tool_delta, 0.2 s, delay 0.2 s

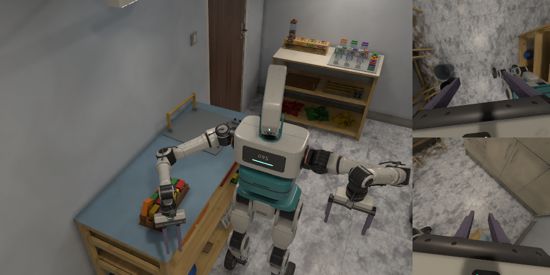R -169 1296 896, 9 88 -47, -98 -1 -20, 42. L 510 1105 863, 0 100 0, -89 0 45, 128. Base. Camera 1481, -1 61 79, 100 2 0

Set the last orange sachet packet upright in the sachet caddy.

R499499498500500500500 L498500499500500500500 B501500472
